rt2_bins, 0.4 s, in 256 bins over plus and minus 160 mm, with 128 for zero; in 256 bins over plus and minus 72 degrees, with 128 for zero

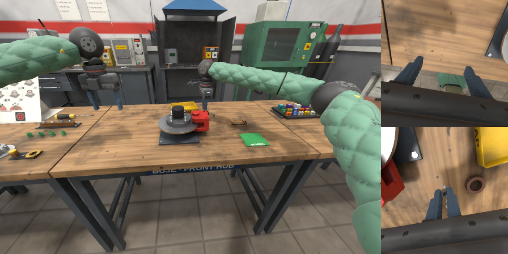R 887 -166 80, 0 0 -100, 100 5 0, 10. L 683 259 191, 0 0 -100, -6 -100 0, 80. Base. Head -6 31. Camera 153 -8 408, 85 -9 -53, -10 -99 0

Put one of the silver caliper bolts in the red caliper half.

0 85 135 186 128 128 149 255 128 128 128 128 128 128 69 128 128 128 128 128
